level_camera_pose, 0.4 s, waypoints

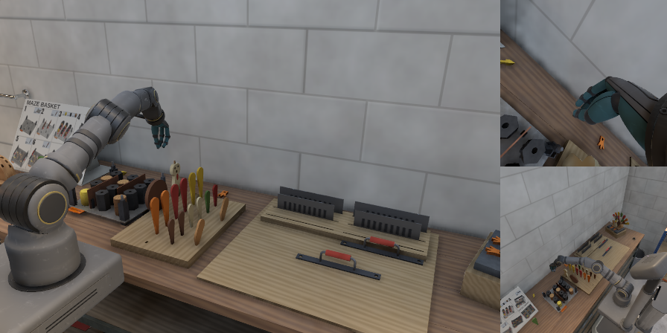R -316 473 1365, -11 99 0, 37 4 93, 6, tips 13 31 104, 18 49 105, 3 50 105. Base. Camera 657, 0 38 93, 100 -1 0
R421618591489599500537504593006t500500500i500500500m500500500 B500500500

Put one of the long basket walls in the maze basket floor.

R465631589508597521539477589017t500493500i500506500m500504500
